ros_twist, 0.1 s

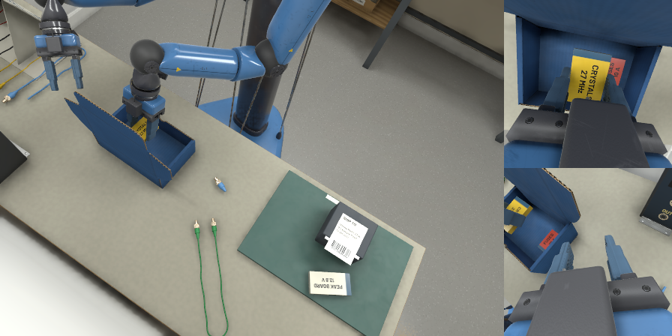R 543 -202 969, 49 61 -62, 77 -64 -1, 50. L 491 11 930, 30 4 -95, 10 -100 -1, 51. Base. Camera 758 468 1754, -41 -18 -89, -62 77 13

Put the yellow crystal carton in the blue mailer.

right_twist: {linear: {x: 0.000, y: 0.000, z: 0.000}, angular: {x: 0.00, y: 0.00, z: 0.00}}
right_gripper: {position: 0.050}
left_twist: {linear: {x: 0.000, y: 0.000, z: 0.000}, angular: {x: 0.00, y: 0.00, z: 0.00}}
left_gripper: {position: 0.044}
cmd_vel: {linear: {x: 0.000, y: 0.000}, angular: {z: 0.00}}
